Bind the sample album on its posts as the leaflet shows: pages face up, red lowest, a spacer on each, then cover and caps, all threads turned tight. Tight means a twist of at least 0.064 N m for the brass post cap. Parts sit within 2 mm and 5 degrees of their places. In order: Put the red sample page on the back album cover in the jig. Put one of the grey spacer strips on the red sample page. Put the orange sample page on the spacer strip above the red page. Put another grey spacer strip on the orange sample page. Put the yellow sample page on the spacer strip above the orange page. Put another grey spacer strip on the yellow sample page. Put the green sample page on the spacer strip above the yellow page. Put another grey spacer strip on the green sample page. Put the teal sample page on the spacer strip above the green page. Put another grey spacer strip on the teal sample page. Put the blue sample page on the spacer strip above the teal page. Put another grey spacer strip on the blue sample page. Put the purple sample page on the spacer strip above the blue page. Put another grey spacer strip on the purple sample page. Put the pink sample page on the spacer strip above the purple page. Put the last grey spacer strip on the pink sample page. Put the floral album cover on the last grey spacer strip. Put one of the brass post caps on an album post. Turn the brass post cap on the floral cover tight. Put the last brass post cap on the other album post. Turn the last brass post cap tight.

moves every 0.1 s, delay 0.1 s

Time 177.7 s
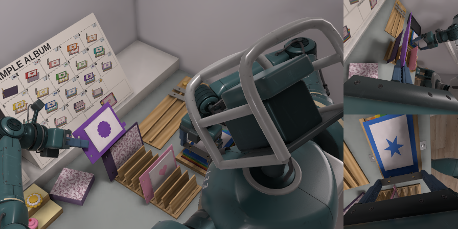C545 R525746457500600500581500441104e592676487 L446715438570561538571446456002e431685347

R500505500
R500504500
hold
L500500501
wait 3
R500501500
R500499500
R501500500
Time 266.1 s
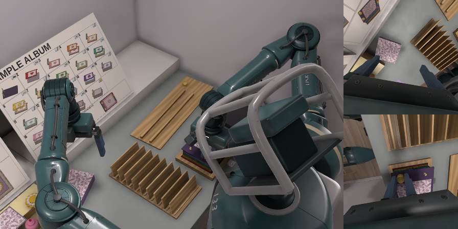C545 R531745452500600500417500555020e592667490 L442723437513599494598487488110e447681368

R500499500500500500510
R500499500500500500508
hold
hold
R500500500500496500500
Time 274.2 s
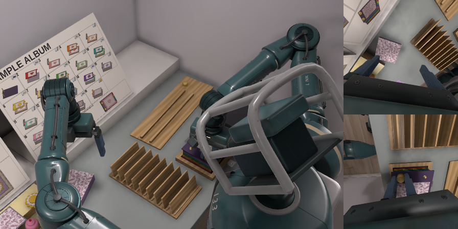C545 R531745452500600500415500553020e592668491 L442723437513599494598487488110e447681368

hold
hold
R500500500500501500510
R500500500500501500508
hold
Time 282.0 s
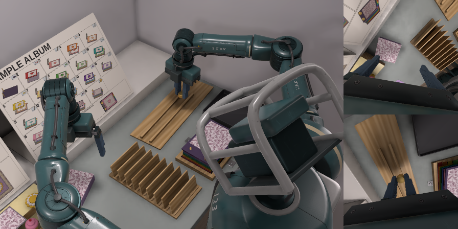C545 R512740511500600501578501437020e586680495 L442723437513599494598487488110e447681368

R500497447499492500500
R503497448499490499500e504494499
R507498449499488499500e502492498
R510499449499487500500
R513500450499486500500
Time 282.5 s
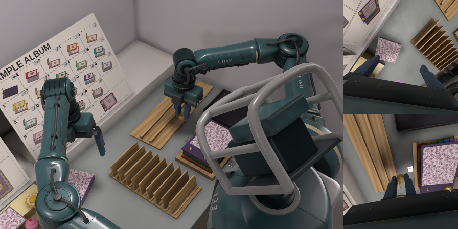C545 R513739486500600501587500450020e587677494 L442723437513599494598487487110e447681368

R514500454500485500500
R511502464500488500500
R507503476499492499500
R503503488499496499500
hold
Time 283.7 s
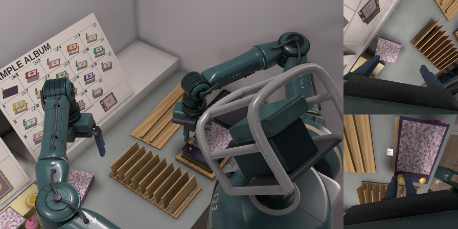C545 R518740464500600500596500472020e587677494 L442723437513599494598487487110e447681368

R499511498
R500506500
hold
hold
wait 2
R500501500500522500500e500496499
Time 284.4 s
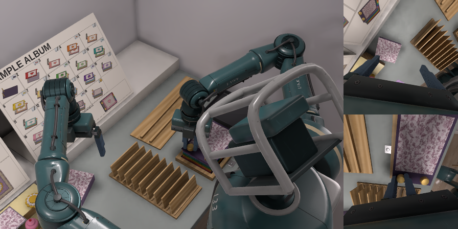C545 R518745462500600500596500472020e585678494 L442723437513599494598487487110e447681368

R500501500500545500500
R500501500500554500500
R499501500499554501500e501495499
R499501500499554501500
R499501501500554500500
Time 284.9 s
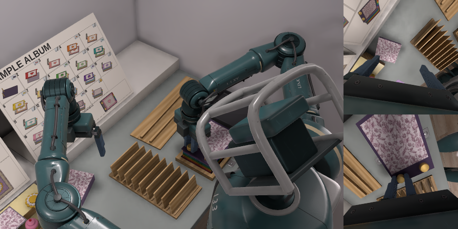C545 R518745462500600500554500416020e585676494 L442723437513599494598487487110e447681368

R499500501500554500500
R499500501500555500500e499493498
R499500501500555500500
R499500501500554500500
R499500501500554501500
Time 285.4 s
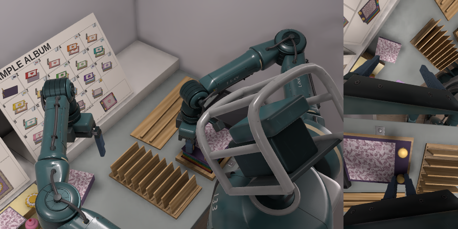C545 R518745462501600500457500410020e584674493 L442723437513599494598487487110e447681368

R499500501500554501500e500494498
R499500501499555500500
R499500501499555500500
R500500501500555500500e499493497
R500500501500555500500
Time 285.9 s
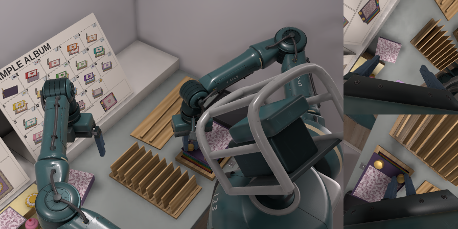C545 R518745462500600499400500498020e584671492 L442723437513599494598487487110e447681368

R500500501500554500500
R500500501500551500500
R500500501500532500500e499494498
R500500501500512500500
hold
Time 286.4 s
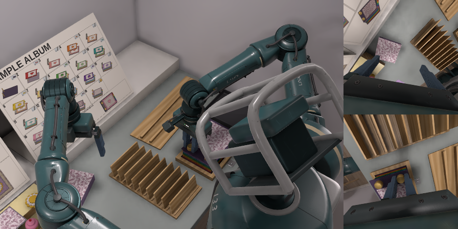C545 R518745462500600500427500568020e584669491 L442723437513599494598487487110e447681368

hold
R500500501500499500510
R500500501500499500508
hold
hold
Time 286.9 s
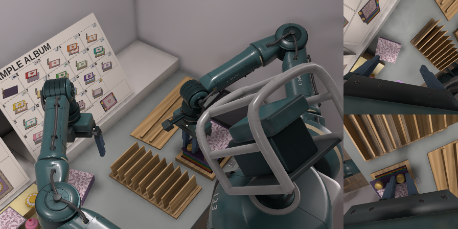C545 R518745462500600500428500570028e584668491 L442723437513599494598487487110e447681368

hold
R500501499
R500501499500496500500
R500501499501478500500
R500500500501458500500
R500500500500449500500
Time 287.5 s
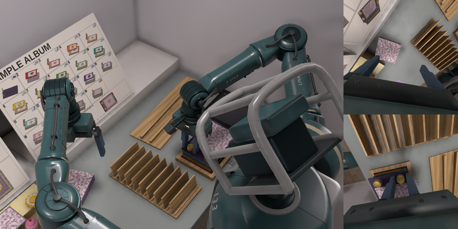C545 R518745462500600500415500552028e584669491 L442723437513599494598487488110e447681368

R500500500500447500500e501504501
R500500500501446500500
R500500500501446500500
R500500500500447500500
R500500501500447500500e500504501
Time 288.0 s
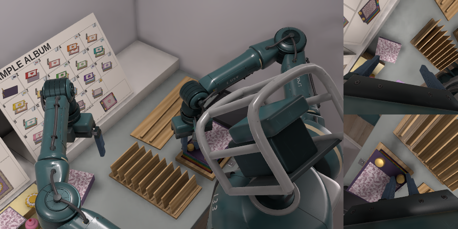C545 R518745462500600500409500458028e584672492 L442723437513599494598487488110e447681368

R500500500501446500500
R500500500501446500500
R500501500500447500500e500504501
R500500500500447500500
R500500500500446500500
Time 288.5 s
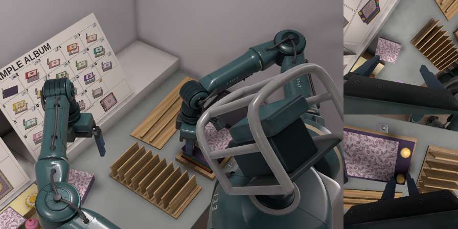C545 R518745462500600500485500401028e584674493 L442723437513599494598487487110e447681368

R500500500501446500500
R500500500501447500500e500502501
R500500500500447500500
R500500500500447500500
R500500500500446500500e502503501
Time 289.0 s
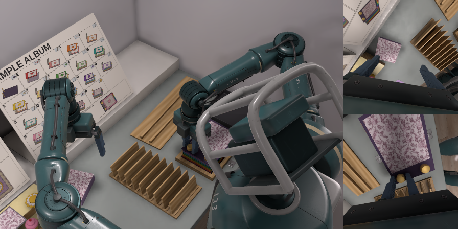C545 R518745462500600500574500433028e585677494 L442723437513599494598487487110e447681368

R500500500500446500500
R500500500501446500500
R500500500501447500500e500503501
R500500500501447500500
R500500500500446500500
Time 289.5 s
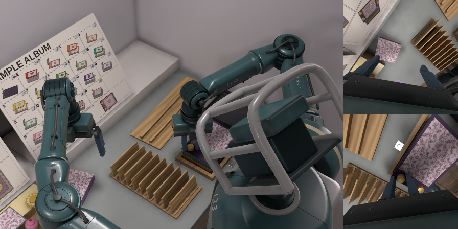C545 R518745462500600500597500525028e585679494 L442723437513599494598487488110e447681368

R500500500500446500500e500502500
R500500500501447500500
R500500500501447500500
R500500500500446500500
R500500500500450500500e499501500
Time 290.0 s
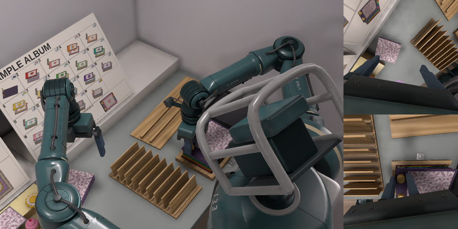C545 R518745462500600500532500595028e585681495 L442723437513599494598487487110e447681368

R500500500501469500500
R500500500501488500500
hold
hold
R500500500500501500488
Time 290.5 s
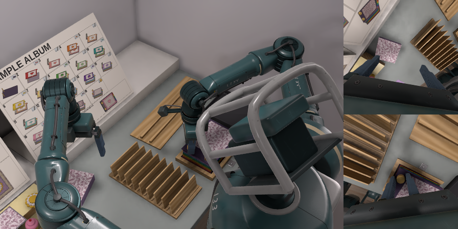C545 R518745462500600500494500600028e585681495 L442723437513599494598487487110e447681368

hold
hold
hold
R500500500500503500500
R500500500500522500494
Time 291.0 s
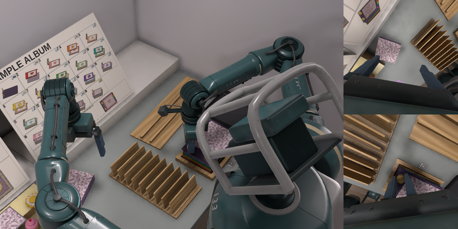C545 R518745462500600500495500600020e585681495 L442723437513599494598487488110e447681368

R500500500499542500500
R500500500499551500500e500496499
R500500500499553500500
R500500500499553500500
R500500500499554500500
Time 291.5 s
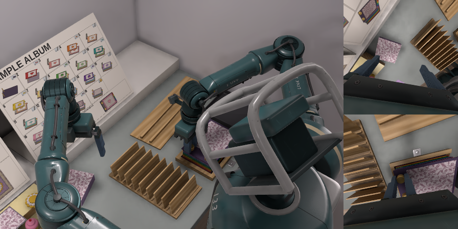C545 R518745462500600500568500573020e585680495 L442723437513599494598487488110e447681368

R500500500500554500500e500495499
R500500500500553500500
R500500500499553500500
R500500500499554500500e500495499
R499500500500554500500
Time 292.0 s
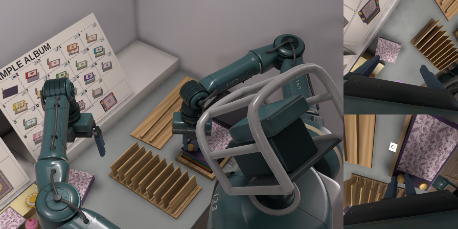C545 R518746462500600500596500474020e585678494 L442723437513599494598487487110e447681368

R499500500500553500500
R499500500500553501500e501496499
R499500500500554501500
R499500500500553500500
R499499500499553500500e499494498
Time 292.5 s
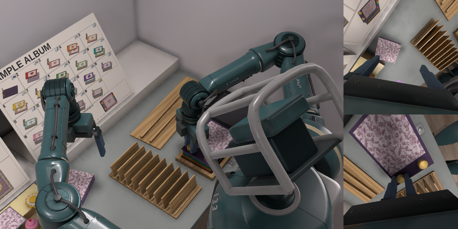C545 R518746462501600500531500405020e584676494 L442723437513599494598487488110e447681368

R499499500500554501500
R499499500500554501500
R499499500500553501500
R499499500500553500500e499494498
R499499500500553500500
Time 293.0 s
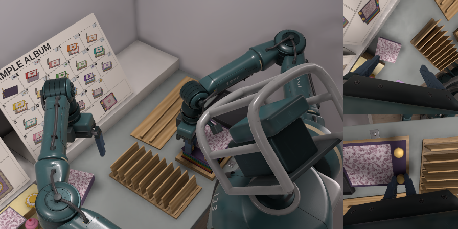C545 R518746462500600500446500416020e585674493 L442723437513599494598487488110e447681368

R499499500500554500500
R499499500499554501500e500494498
R499499500499553501500
R499499500500553500500
R499499500500553500500e500493498
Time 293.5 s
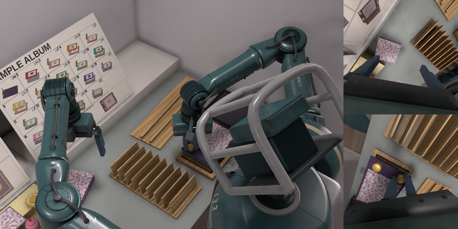C545 R518746462500600500400500499020e584671492 L442723437513599494598487487110e447681368

R499499500500554500500
R500499500499550500500
R500499500499531501500
R500499500500512500500
hold
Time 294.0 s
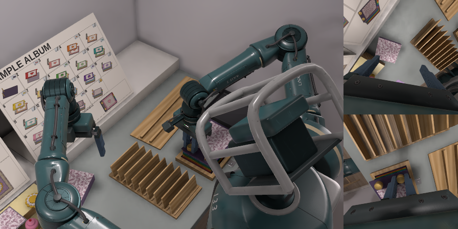C545 R518746462500600500428500569020e584669491 L442723437513599494598487488110e447681368

hold
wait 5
R500498500500500500510
R500498500500500500508
hold
hold
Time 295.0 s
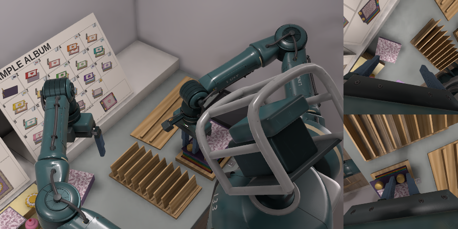C545 R518745462500600500428500570028e584669491 L442723437513599494598487487110e447681368

R500501500500488500500
R500501500500467500500e501501501
R500500500500452500500
R500500500501447500500
R500500500501446500500
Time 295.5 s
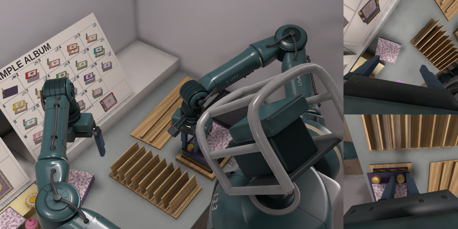C545 R518745462500600500406500535028e584670492 L442723437513599494598487487110e447681368

R500500500500447500500e500504501
R500500500500447500500
R500500500501446500500
R500500500501446500500
R500500500500446500500e501503501
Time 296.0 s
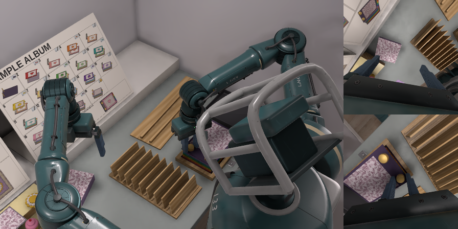C545 R518745462500600500419500441028e584673493 L442723437513599494598487488110e447681368

R500500500500447500500
R500500500500447500500
R501500500500447500500e501504501
R500500500500447500500
R500500500501446500500
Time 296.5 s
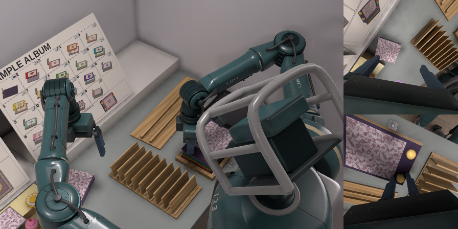C545 R518745462500600500514500401028e585676493 L442723437513599494598487488110e447681368

R500500500501446500500e501505502
R500500500500447500500
R500500500500447500500e502502501
R500500500500447500500
R500500500500446500500
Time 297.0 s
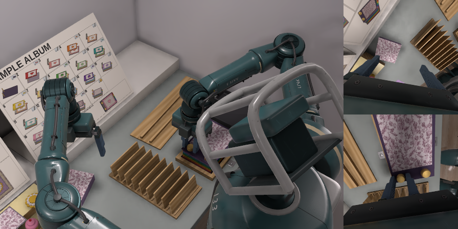C545 R518745462500600500591500458028e585678494 L442723437513599494598487487110e447681368

R500500500500446500500e501503501
R500500500501446500500
R500500500501446500500
R500500500501447500500e501503501
R500500500500447500500
